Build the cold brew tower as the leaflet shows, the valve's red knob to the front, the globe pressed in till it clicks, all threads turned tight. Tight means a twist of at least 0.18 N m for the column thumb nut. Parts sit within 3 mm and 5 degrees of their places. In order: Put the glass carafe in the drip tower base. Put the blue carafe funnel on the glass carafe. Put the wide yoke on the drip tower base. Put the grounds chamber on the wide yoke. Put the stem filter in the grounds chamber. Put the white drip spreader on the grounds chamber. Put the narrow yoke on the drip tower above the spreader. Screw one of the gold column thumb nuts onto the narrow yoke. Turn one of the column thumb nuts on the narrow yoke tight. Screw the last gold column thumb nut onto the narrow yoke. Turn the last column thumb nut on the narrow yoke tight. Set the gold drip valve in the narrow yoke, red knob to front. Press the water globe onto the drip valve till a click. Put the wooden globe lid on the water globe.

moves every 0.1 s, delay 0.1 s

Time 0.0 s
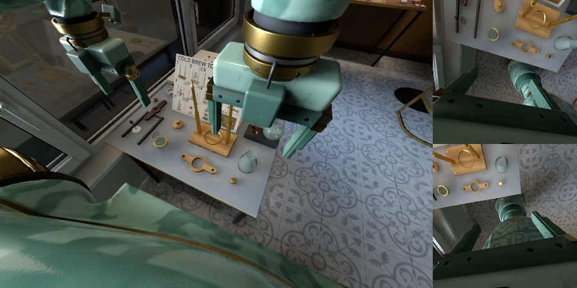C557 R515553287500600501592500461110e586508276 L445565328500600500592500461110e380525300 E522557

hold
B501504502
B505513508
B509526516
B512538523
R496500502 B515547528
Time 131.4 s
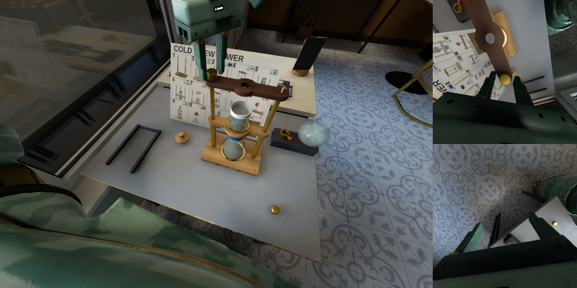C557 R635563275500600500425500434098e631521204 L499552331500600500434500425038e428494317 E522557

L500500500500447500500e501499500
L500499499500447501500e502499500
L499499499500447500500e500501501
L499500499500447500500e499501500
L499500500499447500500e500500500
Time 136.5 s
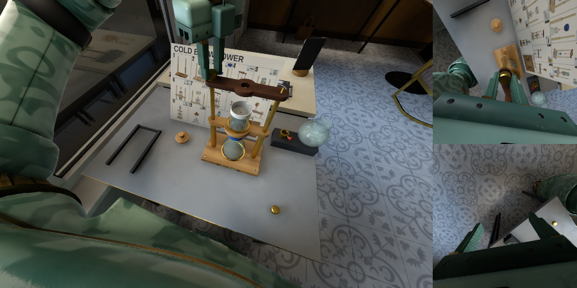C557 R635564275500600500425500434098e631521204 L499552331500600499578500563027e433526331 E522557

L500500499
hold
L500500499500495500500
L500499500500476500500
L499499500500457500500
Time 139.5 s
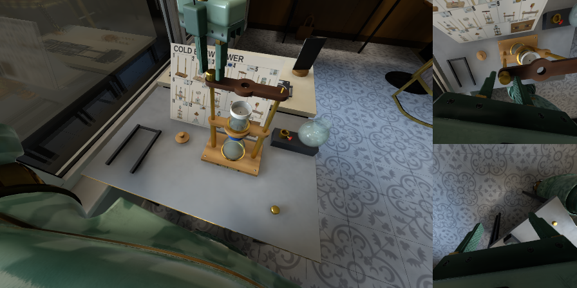C557 R635564275500600500425500434098e631521204 L499552332500600500587500450037e428494317 E522557

L499500499500452500500e500499499
L499500500500471500500
hold
hold
L500499499500501500462
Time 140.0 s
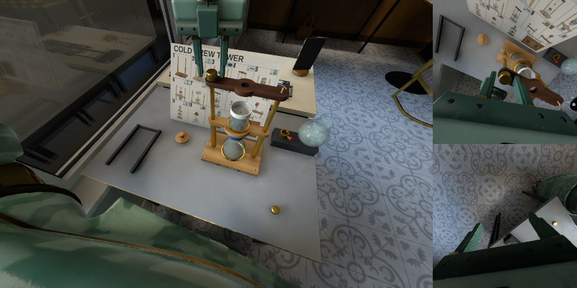C557 R635564275500600500425500434098e631521204 L499552331500600500600500494037e428493316 E522557

hold
L500499500500500500500
hold
L500499500500505500500
L500499500500523500500
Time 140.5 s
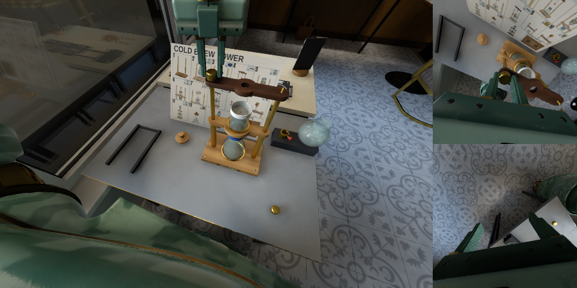C557 R635563275500600500425500434098e631521204 L499552331500600500600500491025e428493317 E522557

L500499499500541500500
L500499499500549500500
L500499499500551499500
L500499500500551499500
L499499500500551500500
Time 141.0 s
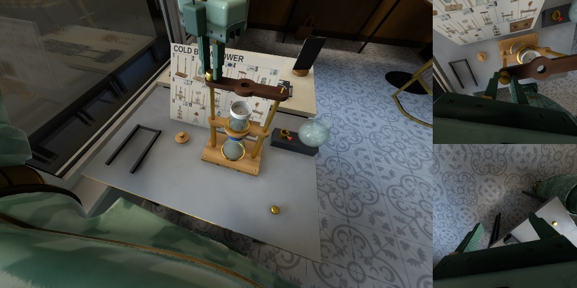C557 R635563275500600500425500434098e631521204 L499552331500600500558500418025e428502322 E522557

L499500500500550500500
L499500500500550500500
L499500500500550499500
L499500500500551500500
L499500500500551500500
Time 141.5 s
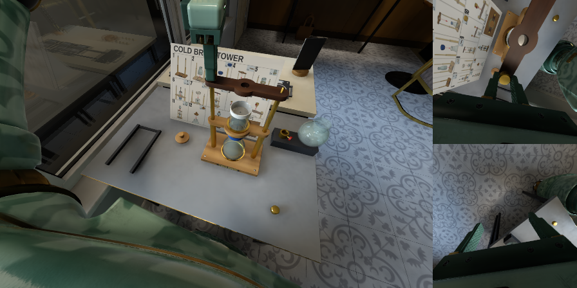C557 R635564275500600500425500434098e631521204 L499552331500600500468500405025e428512327 E522557

L499500500500550500500
L499500500500550500500
L500500500500551500500e504514505
L500500500500551500500e503505502
L500500500500548500500e500500500
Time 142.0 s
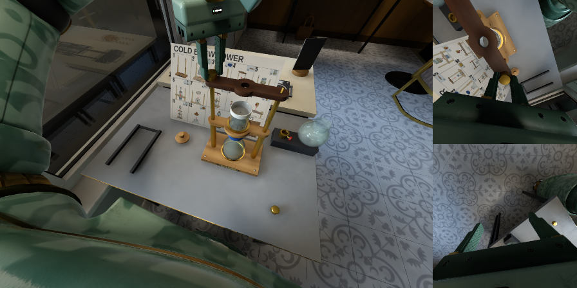C557 R635564275500600500425500434098e631521204 L499552331500600499404500470025e430519330 E522557

L499500500500541500500e500500500
L499500500500532499500e500500500
L500500500500523499500
L500500500500516500500
L500499499500509500500
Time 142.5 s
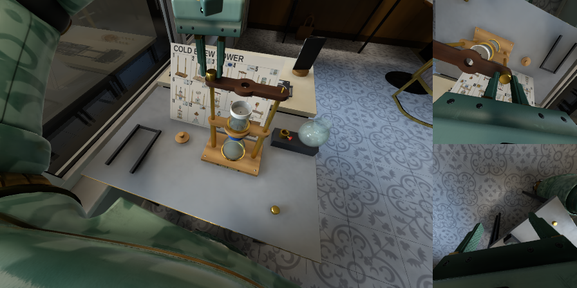C557 R635563275500600500425500434098e631521204 L499552331500600499403500523025e430519329 E522557

hold
hold
hold
L500499499500501500500
L500499499500511500500e499497499
L500499499500521500500
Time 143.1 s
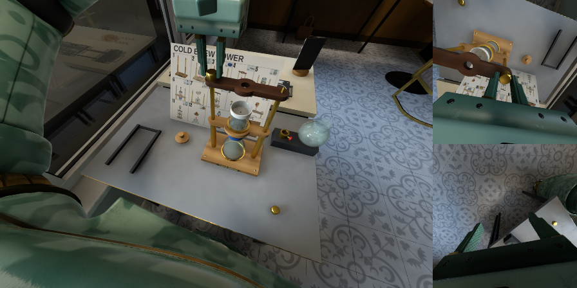C557 R635563275500600500425500434098e631521204 L499552331500600499405500532025e430519329 E522557

L500499499501526500500e498498499
L500499500500526500500
L499500499500517500500
L499500499500507500500
hold
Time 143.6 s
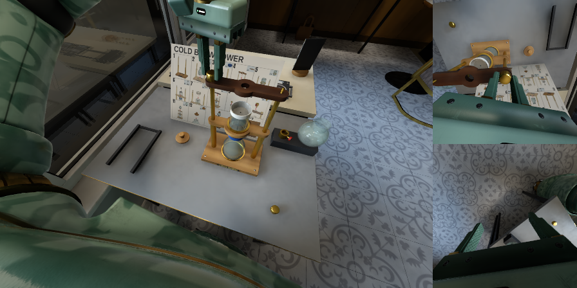C557 R635564276500600500425500434098e631522204 L499552332500600500421500561025e430520330 E522557

hold
L500500500500501500513
hold
hold
hold
L499499499
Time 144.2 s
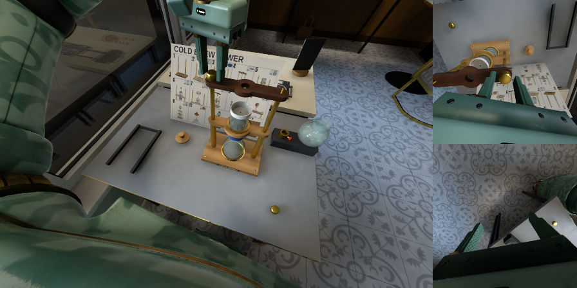C557 R635564276500600500425500434098e631522204 L499552332500600500421500562038e431520330 E522557

hold
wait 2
R491505501500497500500 L500490499e499486496
R482511503500495500489 L499480500e498478494
R476515504499493499500 L496476502500498499500e497478492
R473517505499491499479 L491478506501496499500e491481491
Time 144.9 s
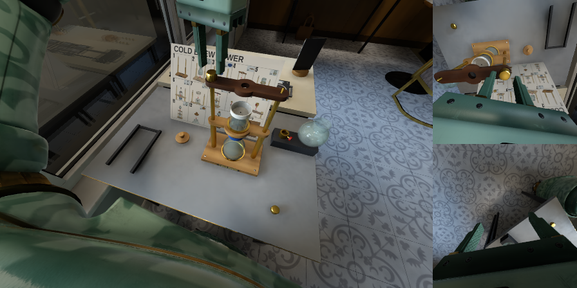C557 R628568277501600499429500430087e631522206 L499546332500600500420500561038e430513328 E522557

R468521505499489499500 L482485513502493499500e484487491
R464523504500488500491 L475492518503490498500
R459526503500486500500 L469500522503487498500
R456528501500484500492 L465507523503485499500
R455529499500482500500 L464514522502484500500
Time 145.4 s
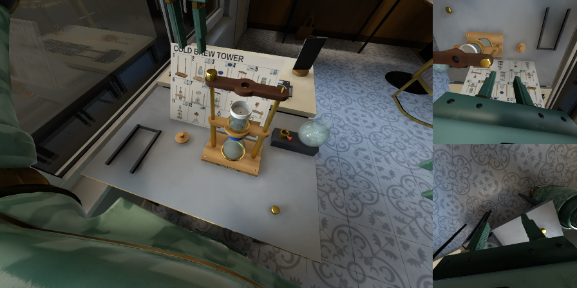C557 R609581279503600498448500415060e632524212 L485543342503600504410501543038e417512323 E522557

R456529498500482501494 L464519520502483500500
R456529498500482501500 L464522518501482500500
R455529497501481501496 L463524516500482500500
R455529496501481501500e494506531 L460523514499483500500
R455528495500481501500e492506535 L458520512499483501500
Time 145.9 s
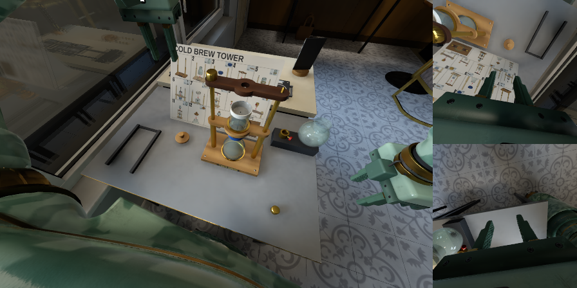C557 R585598278504600499480500402050e630527226 L465554352502600506401501512038e402521319 E522557

R455527495500481501500e490508538 L459516510498484501500
R455526494500482502500e487511539 L462513508498486500500
R457522493500484502500 L466510507498488500500
R460518493501485502500 L469507506498490500500
R464515493501487502500 L473506505498491500500
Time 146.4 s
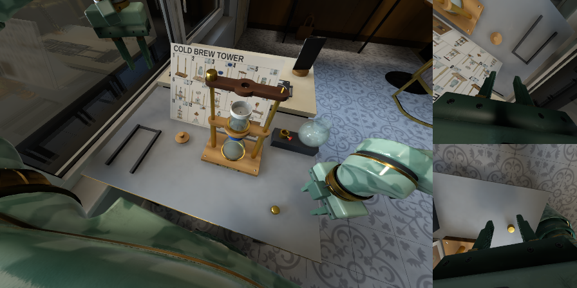C557 R562610275503600500512500401050e623533247 L446561356501600502401501487038e391527312 E522557

R469513493500489502500 L477505504499492500500
R474514493500492502500 L481504503499493501500
R480516494500494501500 L484503502499495501500
R487516496500496501500 L491502501499497500500
R493515498500497501500 L497501500500499500500
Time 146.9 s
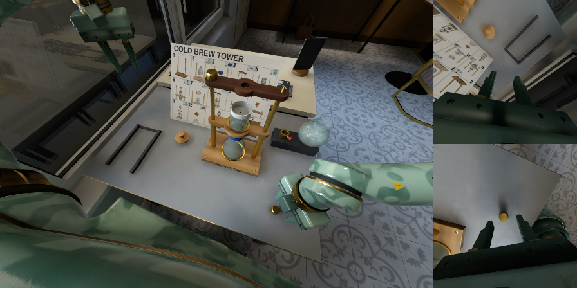C557 R549619272501600500526500403050e616540258 L436564358500600500403500476038e388529309 E522557

R497509499
hold
hold
R501505501 L500499500
R501511503501500500500
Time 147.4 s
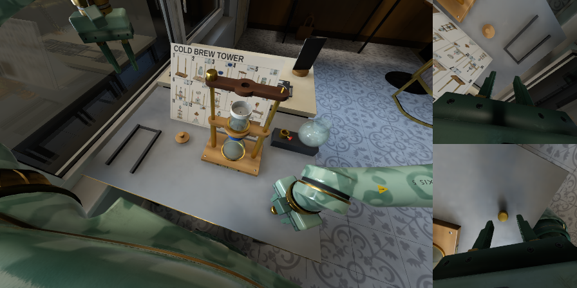C557 R548622272500600500527500404050e615542259 L436564358500600500403500476038e388529309 E522557

R501514503
R500513502
R500511500
R500509499
R500505499
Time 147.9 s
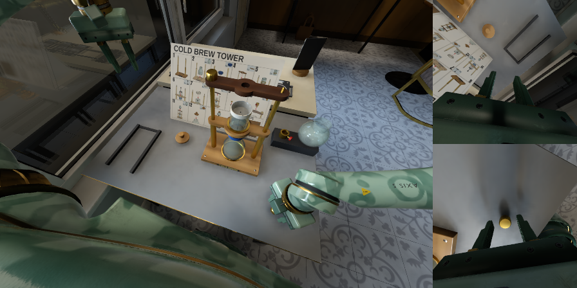C557 R549629273500600501527500404050e614546259 L436564358500600500403500476038e388529309 E522557

hold
hold
R500500500500500500460
R500500500500500500460
R500499500500500500460
hold
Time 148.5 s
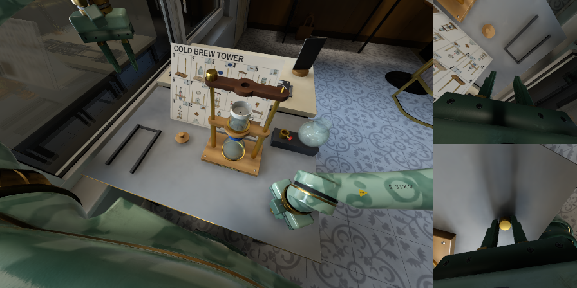C557 R549629273500600501527501404025e614546259 L436564358500600500403500476038e388529309 E522557

hold
hold
R499490500
R499479501
R499472504
R499469506500500499500
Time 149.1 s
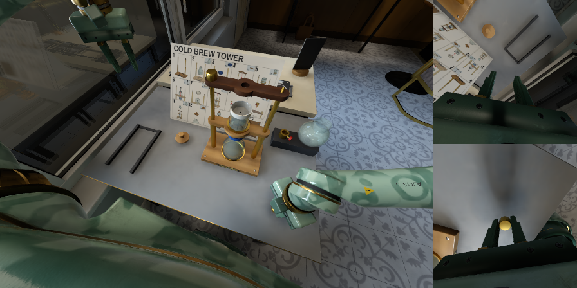C557 R548624274500600501527501404025e615542259 L436564358500600500403500476038e388529309 E522557

R498464509
R497459511500499500500
R497455513500498500500
R497452514
R497451515500499499500
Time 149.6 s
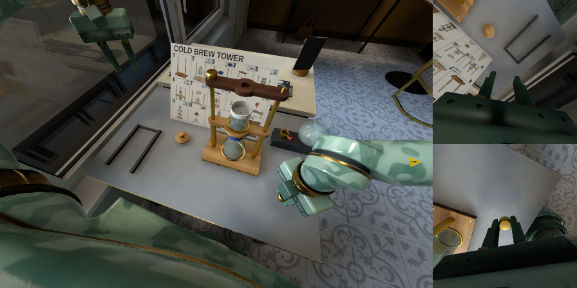C557 R547602279501600501529501404025e614527259 L436564358500600500403500476038e388529309 E522557

R496451516500498499500
R496451517500498499500
R496451518500498499500
R495451519500497500500
R495452519500497500500
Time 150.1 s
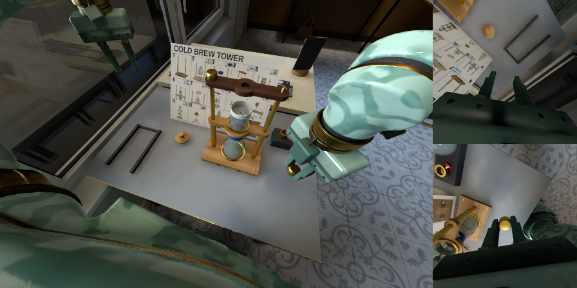C557 R545575288502600501532501405025e609511257 L436564358500600500403500476038e388529309 E522557

R494453521500496500500
R494454523500495500500
R493459524500494500500
R493463525501494500500
R493469525501494500500
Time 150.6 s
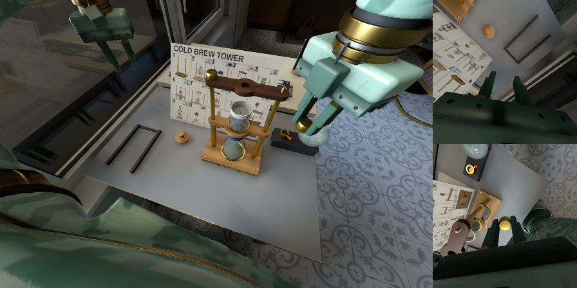C557 R542551300501600501541500409025e599499258 L436564358500600500403500476038e388529309 E522557

R493475525500494500500
R493482526500495500500
R494488526500496501500
R495495524500496501500
R495503521500496500500
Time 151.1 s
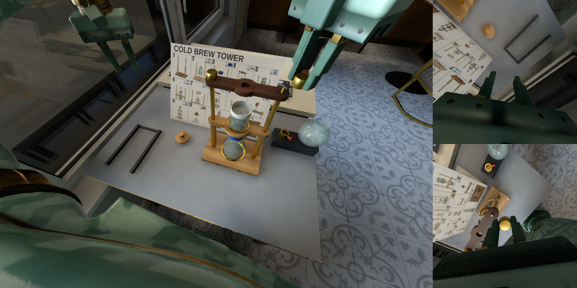C557 R538541314500600500550500413025e588495264 L436564358500600500403500476038e388529309 E522557

R497510514
R498513507501499500500
R500509502
hold
hold
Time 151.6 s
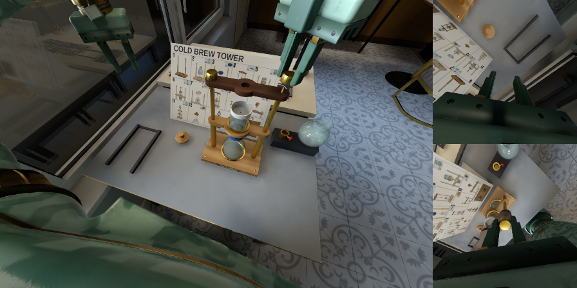C557 R537545319500600500552500415025e586498267 L436564358500600500403500476038e388529309 E522557

hold
R500500499
R499502498500500501500
R499504498
R500505498
R500504499
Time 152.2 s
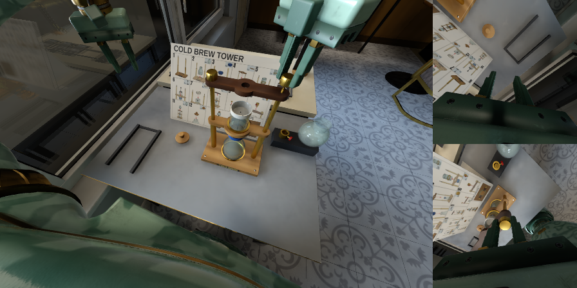C557 R537547319499600500552501415025e587499267 L436564358500600500403500476038e388529309 E522557

R500504499
R499504499
R500504499
R500499499
hold
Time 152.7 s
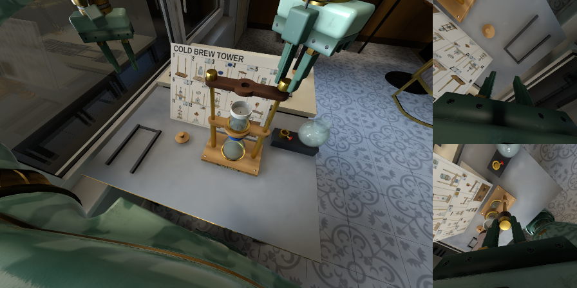C557 R537549319500600501552501415025e588500267 L436564358500600500403500476038e388529309 E522557

hold
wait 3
R500500500
R500500501
R499500500
R498500499
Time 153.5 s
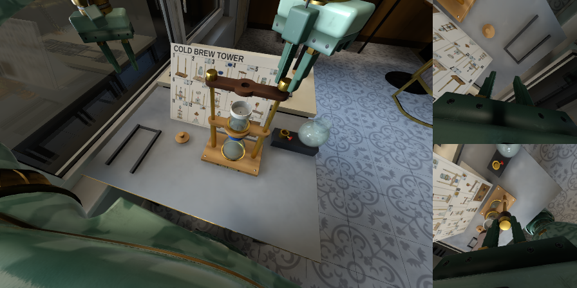C557 R537548319499600500552501415025e587500267 L436564358500600500403500476038e388529309 E522557

R499500498
R500500497
hold
R501499499
R501499500
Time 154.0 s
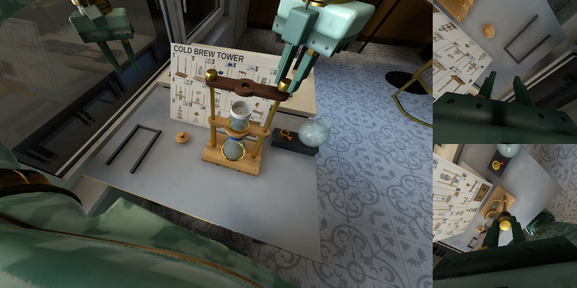C557 R537549319499600501552501415025e588500267 L436564358500600500403500476038e388529309 E522557

R499500501
R498500500
R498500499
R499499498
R500499498
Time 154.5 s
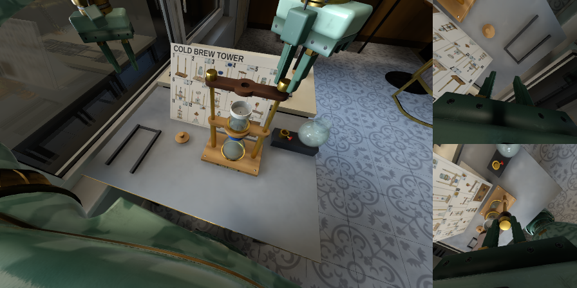C557 R536549319500600500552501415025e587500267 L436564358500600500403500476038e388529309 E522557

hold
hold
hold
R500501499
R500503499
R500504499
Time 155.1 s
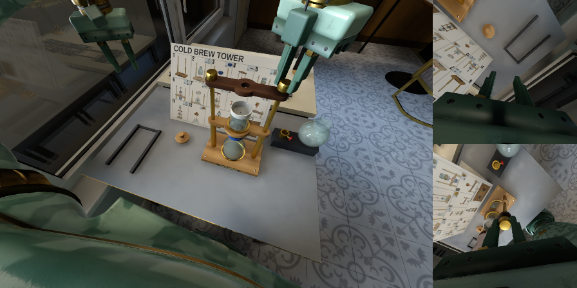C557 R537550319500600501552501415025e588500267 L436564358500600500403500476038e388529309 E522557

R499503499
R500499499
hold
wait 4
R499499499500522500500
R499499499500544500500
